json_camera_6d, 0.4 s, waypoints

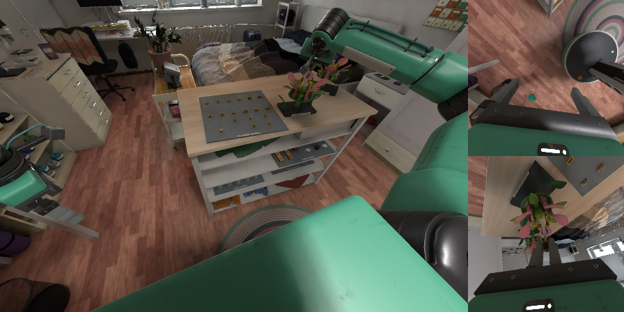R 318 -374 645, 23 -8 97, -89 -43 18, 12. L -393 109 360, -1 65 76, 82 44 -37, 110. Base. Camera 1350, 0 -65 -76
{"right": {"position": [0.318, -0.374, 0.645], "rotation": [-0.402, 0.901, 0.166, -0.887, -0.428, 0.175], "gripper": 0.012}, "left": {"position": [-0.393, 0.109, 0.360], "rotation": [0.575, -0.617, 0.537, 0.818, 0.439, -0.373], "gripper": 0.110}, "base": [0.000, 0.000, 0.000]}

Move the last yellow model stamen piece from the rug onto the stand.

{"right": {"position": [0.333, -0.391, 0.676], "rotation": [-0.304, 0.945, 0.123, -0.907, -0.326, 0.266], "gripper": 0.000}, "left": {"position": [-0.393, 0.109, 0.360], "rotation": [0.575, -0.617, 0.536, 0.818, 0.438, -0.373], "gripper": 0.110}, "base": [0.000, 0.000, 0.000]}
